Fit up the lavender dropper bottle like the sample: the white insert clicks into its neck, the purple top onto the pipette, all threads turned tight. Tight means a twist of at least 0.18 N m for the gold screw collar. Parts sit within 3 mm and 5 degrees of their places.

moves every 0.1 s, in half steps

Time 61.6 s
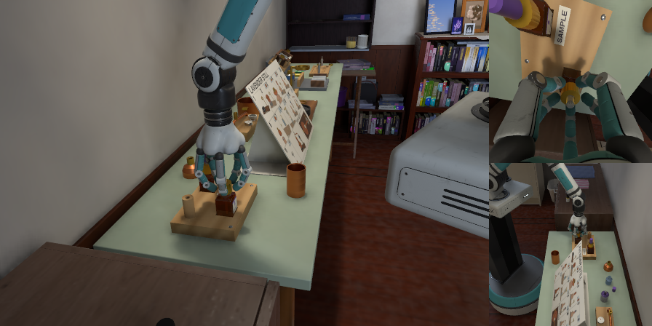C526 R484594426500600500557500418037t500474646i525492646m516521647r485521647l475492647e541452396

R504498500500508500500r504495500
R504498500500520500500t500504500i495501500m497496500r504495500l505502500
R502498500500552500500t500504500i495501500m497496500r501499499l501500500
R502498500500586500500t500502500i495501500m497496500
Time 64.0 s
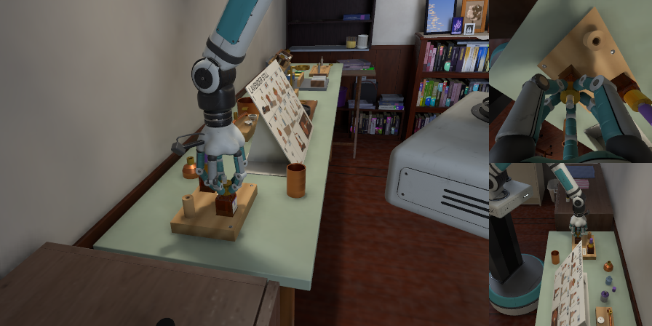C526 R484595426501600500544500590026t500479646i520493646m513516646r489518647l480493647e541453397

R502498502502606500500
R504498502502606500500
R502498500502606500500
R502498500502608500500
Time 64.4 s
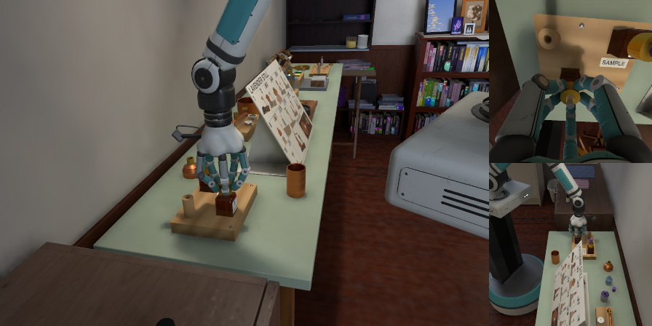C526 R484595426501600500595499532026t500479646i520493646m513516646r488517647l480493647e541453397

R502498500502608500500
R504498500502598502500
R504498500500562502500
R502498502500524500500
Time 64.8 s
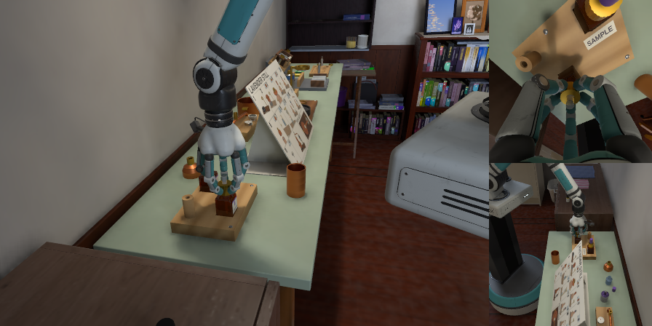C526 R484595426500600499597500475026t500479646i520493646m513516646r488517647l480493647e541453397

R502498502t500509496i487504494m491491494r506485493l514507492
Rt500507496i490503495m493493495r505487494l512506493
Rt500506497i492502496m494494496r504490495l510505495
R502498500500498500500t500502499i497501498m498498498r502496498l504502498
R502498500500494500500t500499500i500500499m501500500r501500500l501500500
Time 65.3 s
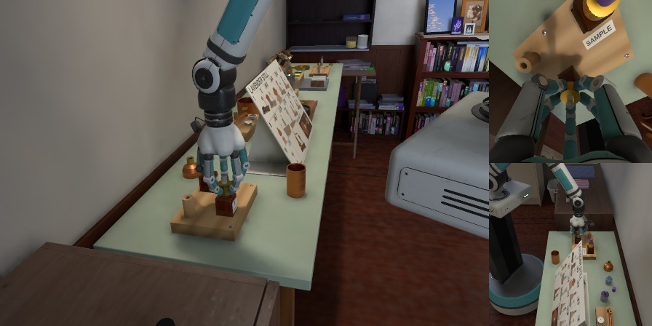C526 R484595426500600500597500475027t500478646i520493646m513517646r488518647l479493647e541453397

R502498500502484500500i501500500r500500499l499500500
R502498500502468500500t500499500m501500500r500500499
R502498500500438500500t500499500i501499500r500500499l499500500
R504498500498410500500t500497500i502499500m502502500r499502500l497500500
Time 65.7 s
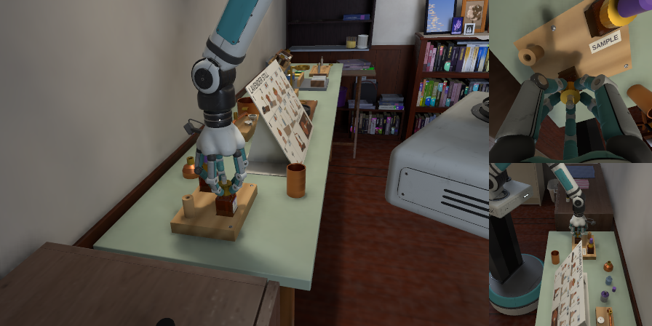C526 R484595426501600500600499501030t500477646i522493646m514518646r487519647l478492647e541453396

R504498500498398500500i503499500m502502499r498503500l497499499
R502498500500396502500i502499500
R502498500500396502500i502499500m501502500r498503500l498499500
R504498500500394500500t500499500r499501500
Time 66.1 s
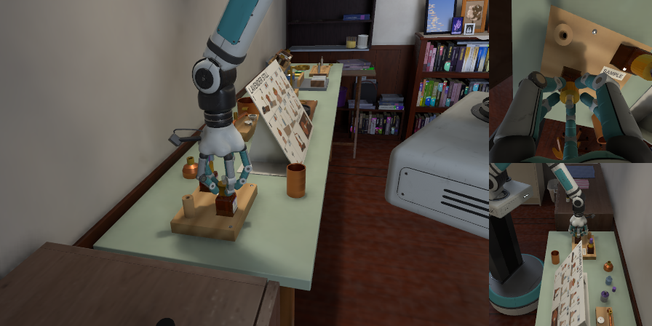C526 R484595426500600500571500570036t500474646i524492646m516520646r485522647l475491646e541453396

R504498500498394500500m500502501l499500500
R502498500498396500500
R502498502500396500500t500499501
R502498500500396500500i501500500
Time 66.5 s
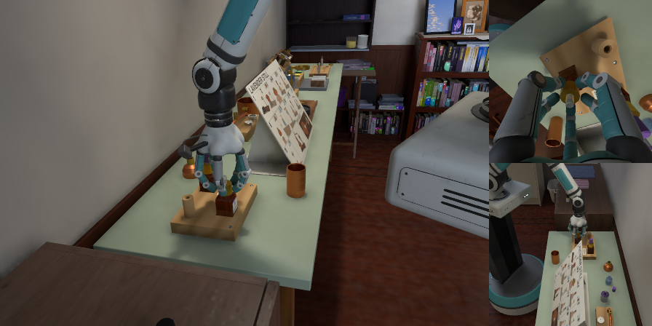C526 R484595426500600500502500600038t500473646i525492646m515522646r484522647l474491646e541453397

R502498500500396500500
R502498500498394500500
R502498500498394500500
R502498500500396500500
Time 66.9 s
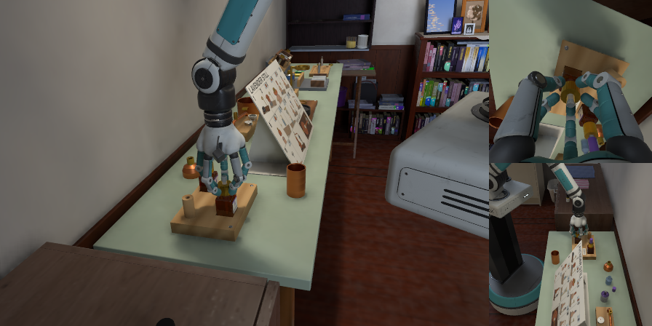C526 R484595426500600500431500572038t500472647i526492646m515522646r484522647l474491646e541453397

R504498500500396500500
R504498500498396500500
R502498500498396500500
R502498500500394502500
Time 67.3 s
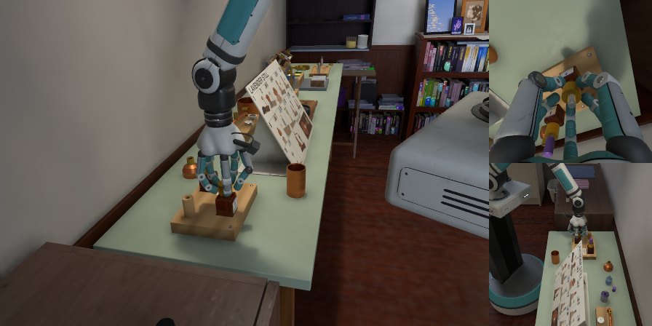C526 R484595426501600500400501504038t500472647i526492646m515522646r484522647l474491646e541453397

R502498500500394502500
R502496500500396500500
R502498500500396500500
R502498500500396500500
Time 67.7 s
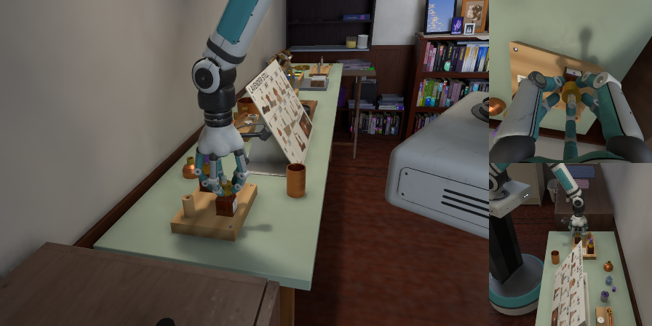C526 R484595426500600500426500432038t500472647i526492646m515522646r484522647l474491646e541453397

R504498500500396500500
R504498500500394500500
R502498500498394500500
R502498500498396500500
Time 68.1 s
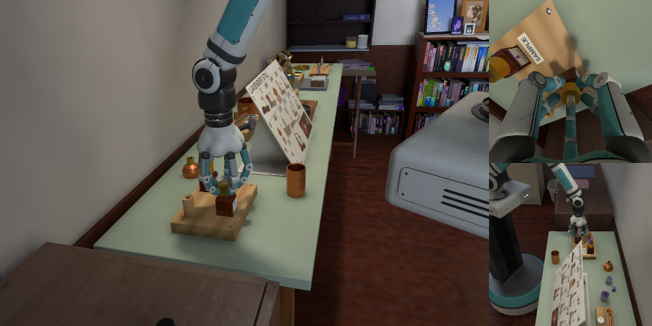C526 R484595426500600500495500400038t500472647i526492646m515522646r484522647l474491646e541453397

R502498500500396500500
R504498500500402502500
R502498500500438502500
R502498500500478500500
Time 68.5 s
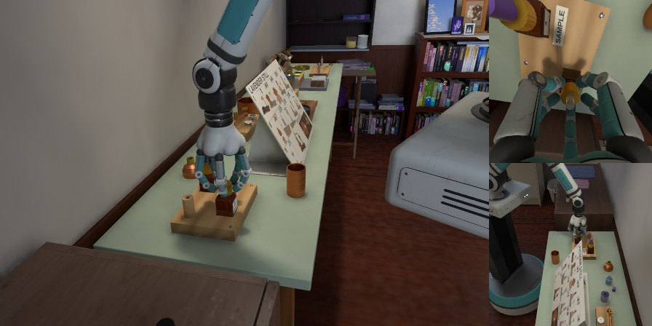C526 R484595426500600500557500418038t500472647i526492646m515522646r484522647l474491646e541453397

R502498500
hold
Rt500502499i499500500m499499500r501498499l501501500
Rt500506499i496501500m497496500r503495499l504502500
R502498500500504500500t500505500r503496500
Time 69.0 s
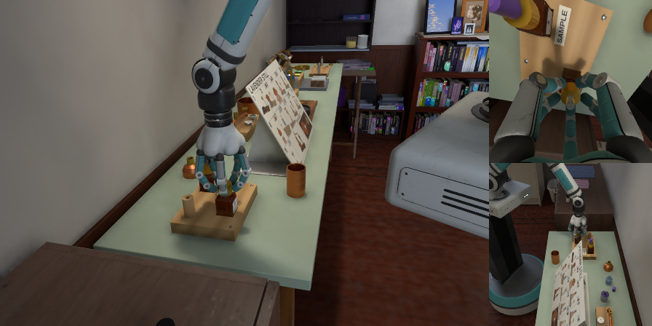C526 R484595426500600500557500418032t500476646i524492646m514520647r486520646l476492647e541453397

R502498500500508500500t500504500i496501500m497496500r502496500l505501500
R502498500500518500500t500504500i496501500m497496500r499501500l505501500
R504498500500552500500t500505500i496501500m500500499l501500500
R504498500500588500500t500499500i496502501
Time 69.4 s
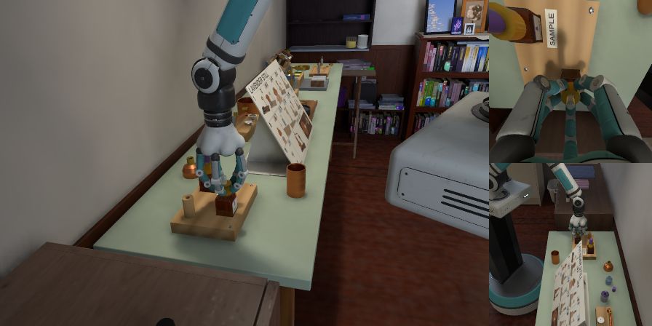C526 R484595426501600500532500405030t500479647i520493647m514519647r486520647l478493647e541453397

R504498500500604500500t500501500i500501500m498498499r500499500l502500499
R502498500502608500500t500505497i495502497m494492496r505493497l509503496
R502498500502608500500t500511495i488504493m490487494r508488494l515505493
R502498500500608500500t500513493i484505490m488484490r510485491l519505490
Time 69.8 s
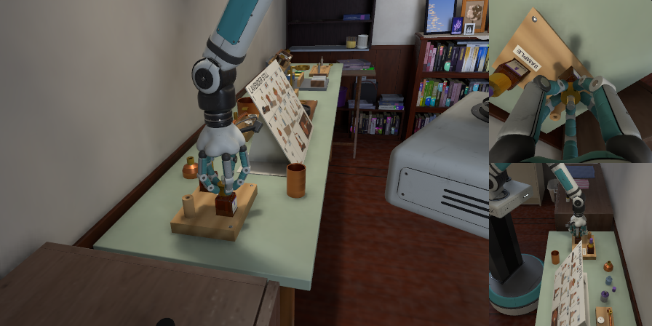C526 R484595426501600500455500411027t500480646i519493646m514517647r487519646l479494647e541453397

R502498500500606500500t500512494i485505491m487486491r509487492
R502498502502606500500
R502498500502608500500i486505492r509487492
R502498500500608500500
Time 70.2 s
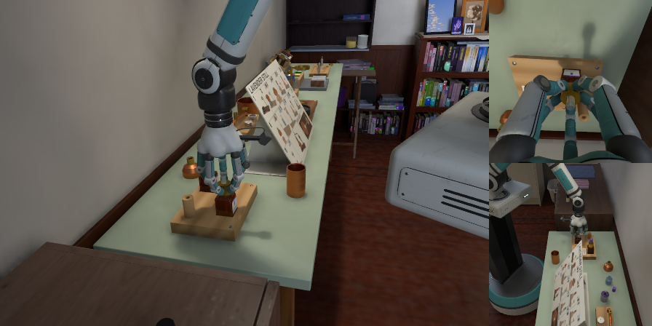C526 R484595426500600500405500469026t500481646i518493646m514516647r487518646l479494647e541453397

R502498502500608500500
R502498502502608500500
R502498500502606500500
R502498500502606500500
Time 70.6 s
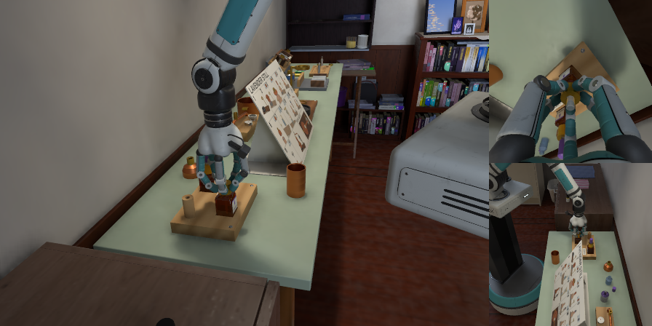C526 R484595426500600500411500546026t500481646i518493646m514516647r487518646l479494647e540453397

R504498502500608500500i487506493m486487490l518503490
R504498502500608500500
R502498500502608500500
R502498500502606500500
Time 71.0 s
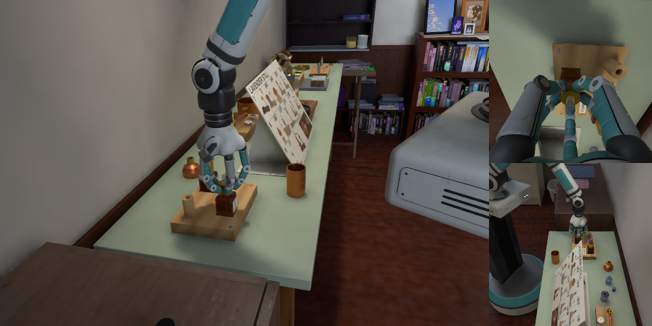C526 R484595426500600500471500596026t500481646i518494646m513516646r486518646l479494647e540453397

R502498500502606500500
R504498500502608500500
R504498500502608500500
R504498500500608500500i488508493m483489490r507486492l519501491
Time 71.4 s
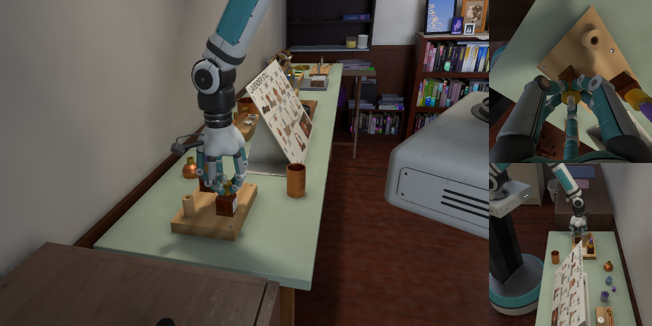C526 R484595426500600500547500588026t500481646i517491646m517514646r490520646l480496646e540453397

R504498502500608500500
R504498502502610500500i490512493m479491490r503483492l518499491
R504498500502610500500m478492490r501482492l519498491
R504498500500602500500i493516494m477494490r499480492l520495491
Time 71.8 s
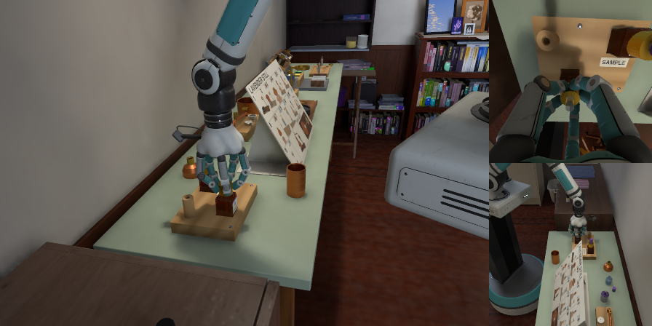C526 R483595426500600500595500530025t500481646i515490645m516511645r494522645l477500646e540453397

R504496500500566500500i494517494m478496491r496479492l522490490
R504496500500528500500m479497492r494478493l523489490
hold
hold
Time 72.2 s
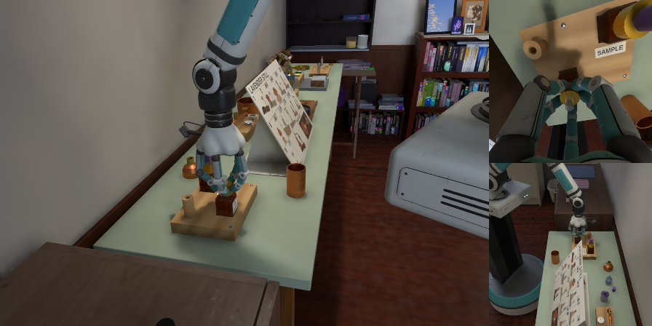C526 R484595426500600500599500511025t500480647i517492645m516511646r489519646l477499647e541453397

R504498500502502500500t500506497i495505497m491497496r502491496l512497495
R504498500502498500500t500501500i499500500m500499500r503501499l500501500
R502498500500488500500t500500499i500499500m500501500r503502499l499500500
R502498500500472500500t500500499r503502500
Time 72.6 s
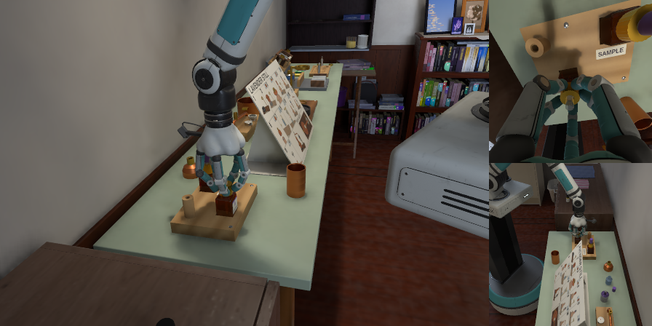C526 R484595426500600500598500519028t500478647i518490646m518511646r490522646l476500647e541453397

R504498500500446500500t500499499i500500499m499501499r503502499l499499499
R504498500500422500500i501500499m500501499r502502499
R502498500500410500500t500495500i505499499m503505499r498504499l496499499
R502498500498414500500t500494501i508500501m501508501r494502501l497496500
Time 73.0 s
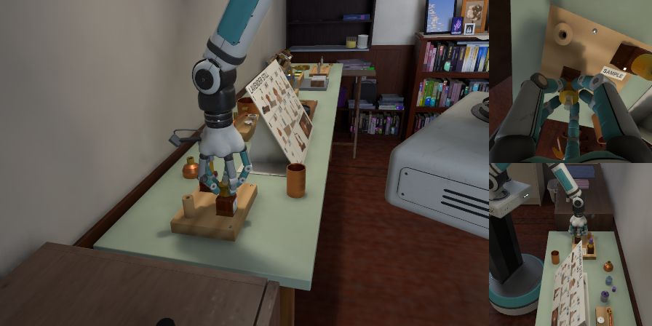C526 R484595426500600500573499569033t500475646i520490645m518514645r491525645l473498646e540453397

R502498500498446500500t500495500i506501501m500508501r493500501l499494500
Rt500499500i504501501m498506501r495497501l501495500
Rl502497500
Rr498498501
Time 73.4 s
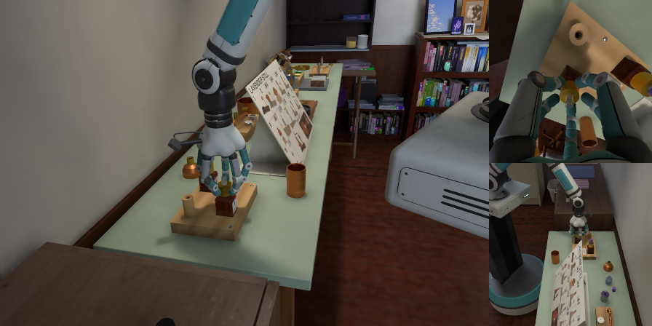C526 R484595426500600500561500579038t500473647i525491646m517521646r485523646l474492646e540453397

Rt500502500i500501500m499500500
Rt500505500i497502500m497497500r502496500l504501500
R502498500500502500500t500505500i497502501r503495500l505501500
Rt500505500i497501501r503495500
Rt500499500i496501500m497497500r503495500l505501500
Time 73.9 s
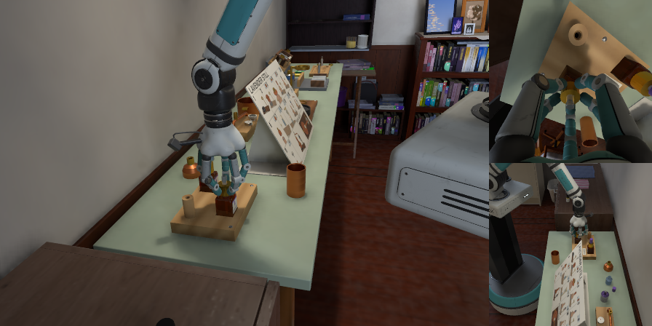C526 R484595426501600500562500579030t500477647i523493647m514519646r487519647l477493647e540453397

Ri495502500m497497501r502497500l505501500
R504498500500504502500i495502500r500499500l501500500
R502498500500520502500t500505498i495502497m497496497r504494496l506502497
R502498500500538500500t500513495i486505492m492489492r510486491l515505492
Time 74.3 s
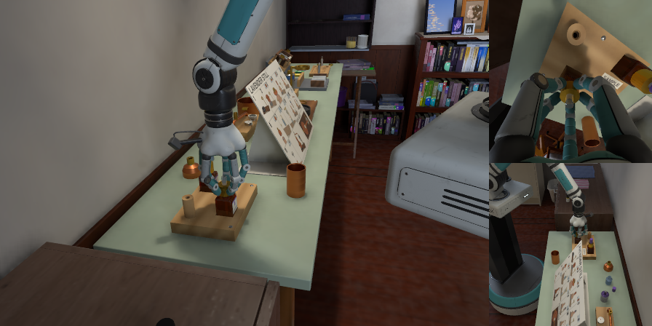C526 R484595426500600500566500575028t500476647i521493648m513517647r487517647l478493647e541453397

R502498500502544500500t500516493i481507488m489485489r513483488l520507488
R502498502502542500500i481508488m488485489r512482488l521505488
R502496502500536500500t500516492i479511486m485484487r512479486l523503487
R502496502500532500500t500517490i477513484m482483485r511476484l526501485
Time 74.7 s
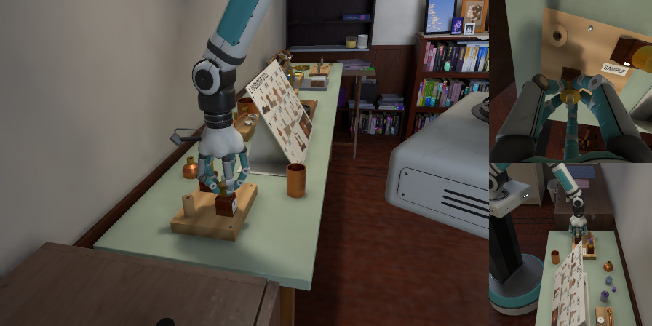C526 R484595426500600500585500552025t500479646i519489646m515514646r492518646l479498646e540453397

R502496502500526500500t500518489i477516482m480484484r510474483l527499484
R502496502500522500500t500518490i477517483r508473484l527497485
R502496504500520500500i479519484m478485485r506472484l527496485
R502496504500518500500
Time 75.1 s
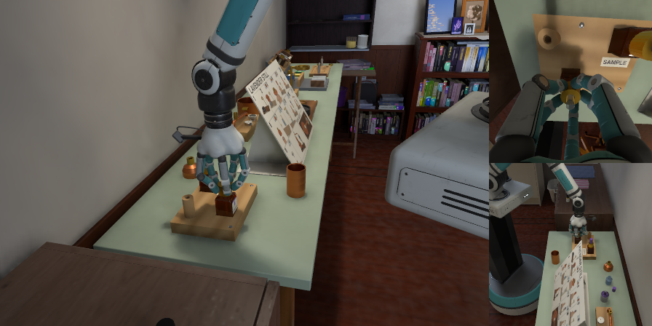C526 R484595426501600500592500538025t500479646i518489646m516513645r494519646l480498646e540453397

R502496502502518500500i479520483m477487485r505471483l528494484
R502496502502516502500
R502496500500516502500i480519484m477489486r503470483l529493483
R502496500500516500500t501519489m476490486l530492483
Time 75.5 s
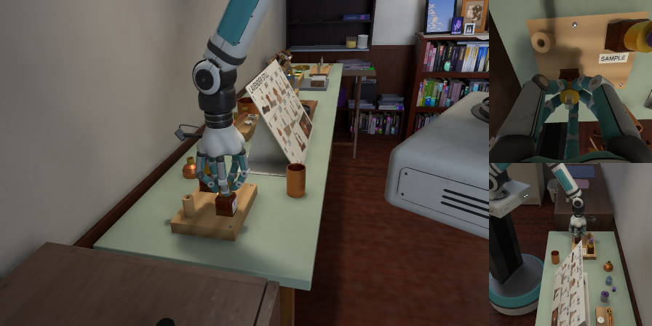C526 R484595426500600500596500528024t500479646i518491645m515512645r494519646l479498646e540453397

R502496500500514500500t501519489i481520485m476491486r502469482l530491483
R502496500500514500500
R502496500502516500500t501519489i482520485m475492486r501468482l531491482
R502496500502516500500
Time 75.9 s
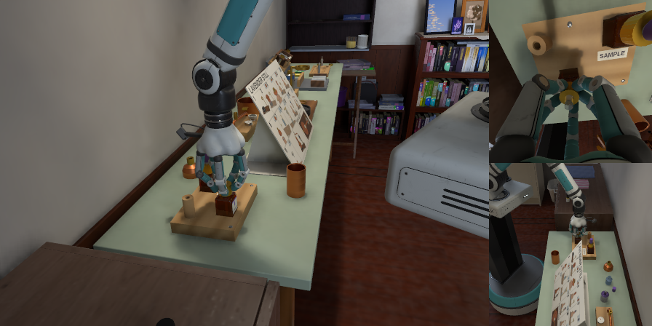C526 R484595426500600500598500521024t500479646i518493645m514512645r494519646l478496646e540453397

R502496500500516500500t501519489m475493487r500467482
R502496500500516500500
Rt501519489i483518486m475494487
Rt501519489
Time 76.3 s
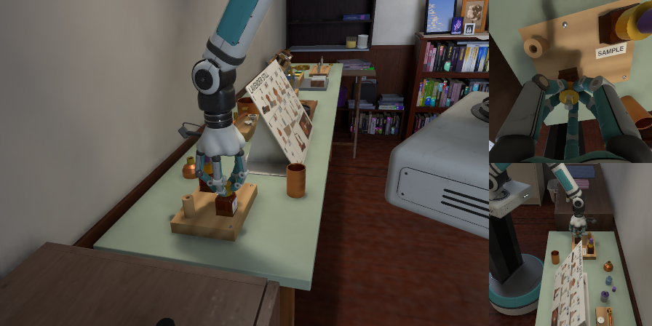C526 R484595426501600500599499514024t500479646i518494645m513513645r493519646l478494647e540453397

Rt501519489m475494487
Rt501519488
Rt501515492i485510490m483492490r504474486l525500486
Rt500505498i495503498m494498498r502492497l509499497
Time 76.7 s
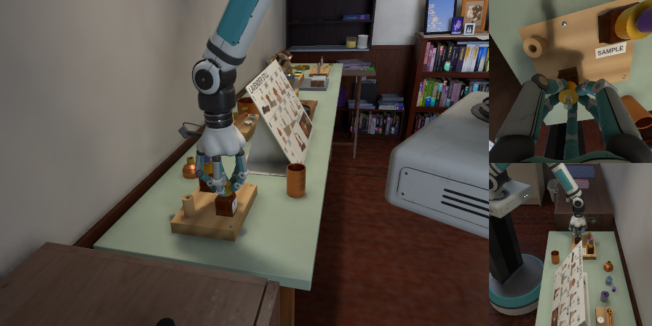C526 R484595426501600500599499514023t500477646i518504643m507516644r492517646l479492647e540453397

R500496500500502502500t500501500i501494502m503499501r500502500l500501500
Ri502495501l499501500
R502496500t500501499m503499500r499501500
R502482500500502500500i501496500m504499499r498501500l500500499
